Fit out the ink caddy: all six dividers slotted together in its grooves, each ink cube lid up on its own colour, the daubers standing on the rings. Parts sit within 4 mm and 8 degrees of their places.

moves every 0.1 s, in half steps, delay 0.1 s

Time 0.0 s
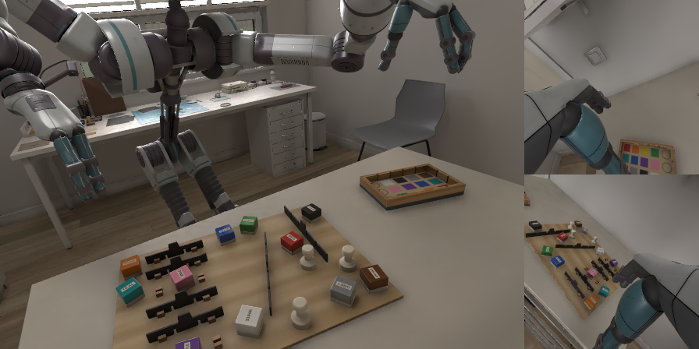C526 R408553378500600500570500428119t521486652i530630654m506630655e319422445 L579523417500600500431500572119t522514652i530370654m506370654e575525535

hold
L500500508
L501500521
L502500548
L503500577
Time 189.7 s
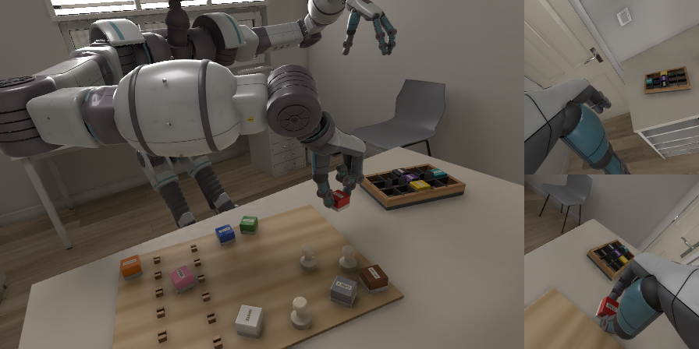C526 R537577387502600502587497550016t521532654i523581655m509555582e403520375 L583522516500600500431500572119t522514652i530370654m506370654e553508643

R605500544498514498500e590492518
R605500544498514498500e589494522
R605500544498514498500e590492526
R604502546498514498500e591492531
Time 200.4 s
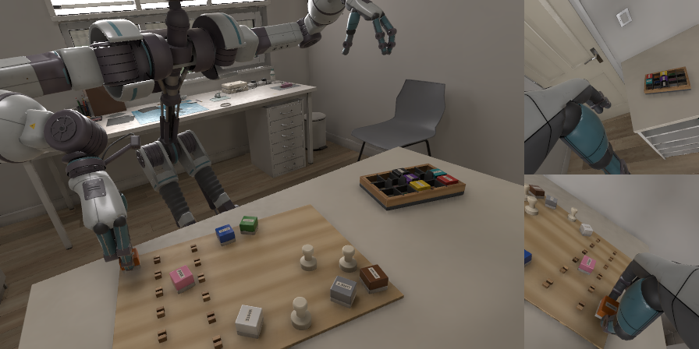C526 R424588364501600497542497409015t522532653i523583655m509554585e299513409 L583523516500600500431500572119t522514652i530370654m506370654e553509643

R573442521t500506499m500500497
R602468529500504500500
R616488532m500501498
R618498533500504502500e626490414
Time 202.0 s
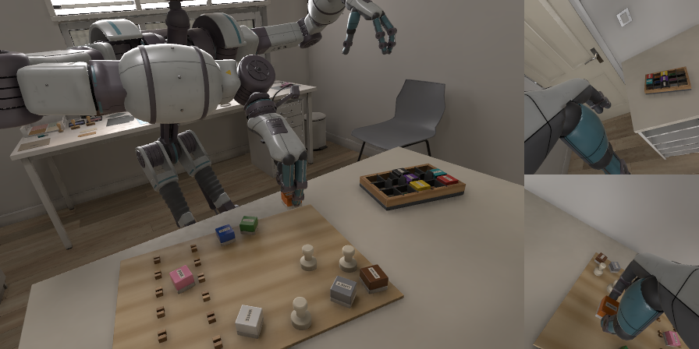C526 R513577390501600498531498405016t521533653i523583655m509555581e396509374 L583523516500600500431500572119t522514652i530370654m506370654e553509643

R615500534498504500500e626504522
R615498534498504500500e621504527
R615500534498504498500e616504532
R615500534498504498500e612506538
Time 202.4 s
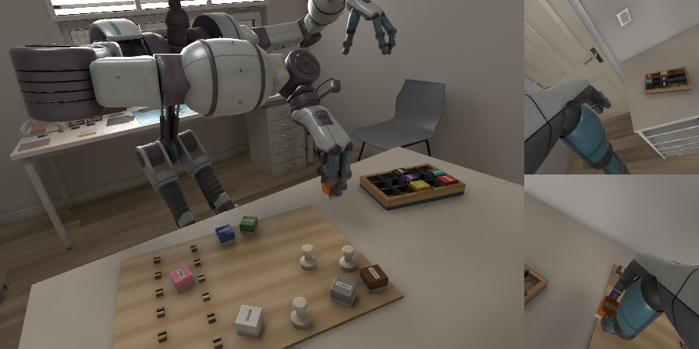C526 R533577397500600498529498404016t521533653i523583655m509555581e416509378 L583523516500600500431500572119t522514652i530370654m506370654e553508643

R616498532498504498500e615504546
R616498532498504498500e611504552
R615500534498504498500e608504557
R615500534498504498500e605506563
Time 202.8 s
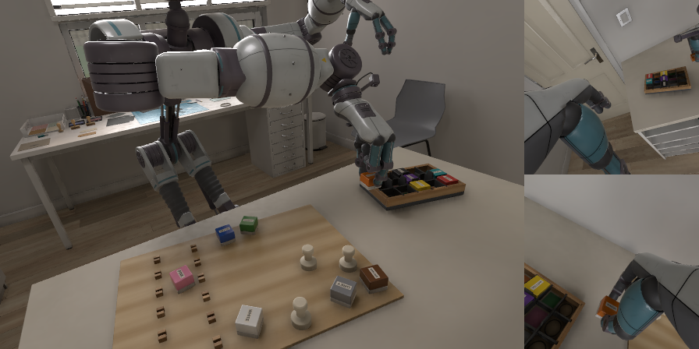C526 R556577403500600497526498403016t521533653i523583655m509555581e439510387 L583523516500600500431500572119t522514652i530370654m506370654e553508643

R615498534498504498500e605506571
R616498532498504498500e600508576
R616500532498504498500e598508584
R608510530498504498500e591514586
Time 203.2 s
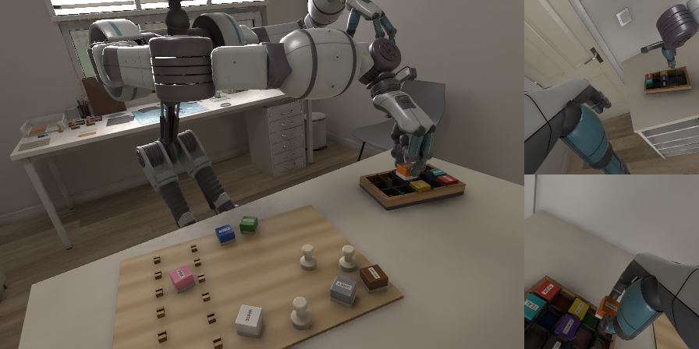C526 R580577411500600498523498403016t521533653i523583655m509555581e461511401 L583523516500600500431500572119t522514652i530370654m506370654e553508643

R599518526e581522586
R570530518497502497500e557542566
R533534507e527546535
R506530499
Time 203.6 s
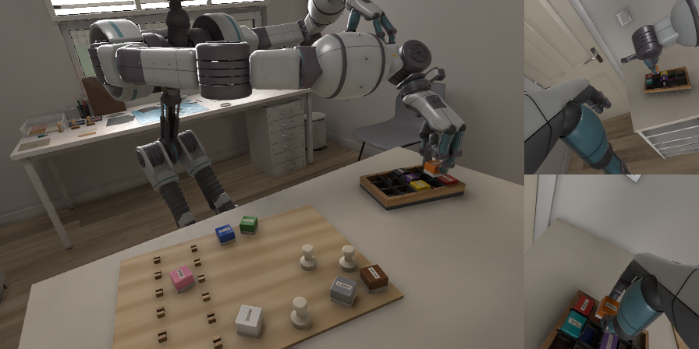C526 R597581416499600498520498402016t521533653i523583655m509555581e478516418 L583523516500600500431500572119t522514652i530370654m506370654e553509643

hold
hold
hold
hold
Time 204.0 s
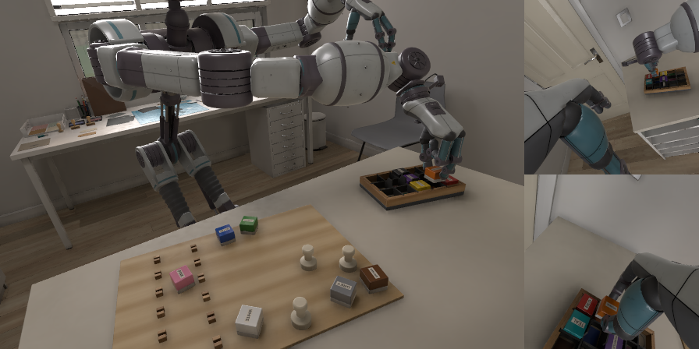C526 R597584416501600497520497402016t521533653i523583655m509555581e478520419 L582522516500600500431500572119t522514652i530370654m506370654e553508643

R500502500
R498504498502502500500t502505499
R498506498502504498500
R498508498
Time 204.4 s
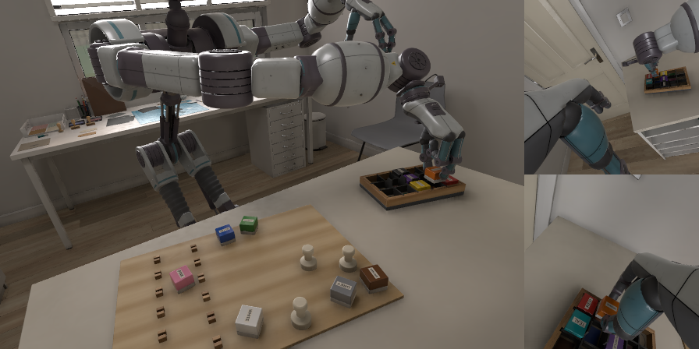C526 R597585415501600498519498402016t522532653i523583655m509555581e478521419 L583523516500600500431500572119t522514652i530370654m506370654e553508643

R500510500500502500500
R500512500
R500512502
R500512500
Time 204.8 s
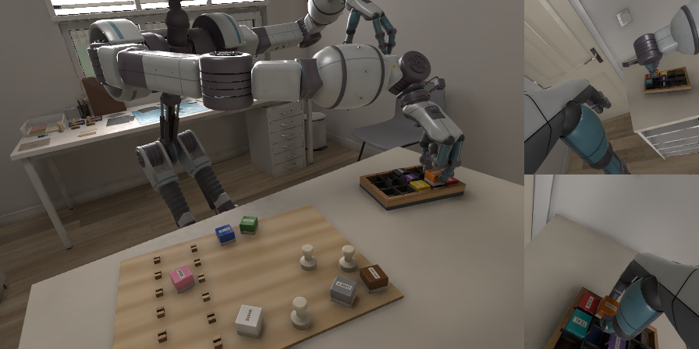C526 R597587416501600498518498402016t522532653i523583655m509555581e478522419 L583523516500600500431500572119t522514652i530370654m506370654e553508643

R500510500
R500512500
R500514500
R500500500
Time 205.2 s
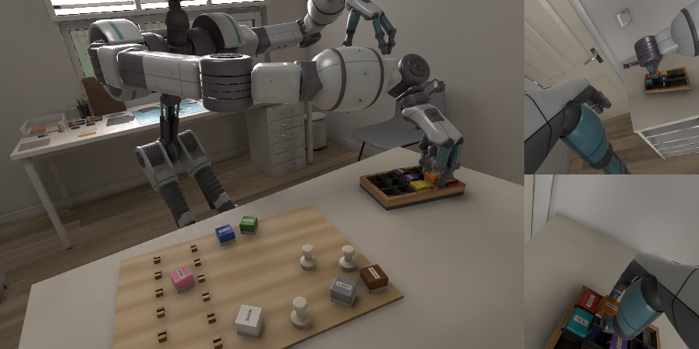C526 R597589415501600498518498402016t522533653i523583655m509555581e478523420 L582522516500600500431500572119t522514652i530370654m506370654e553508643

Rt500505499i501494498
hold
hold
hold
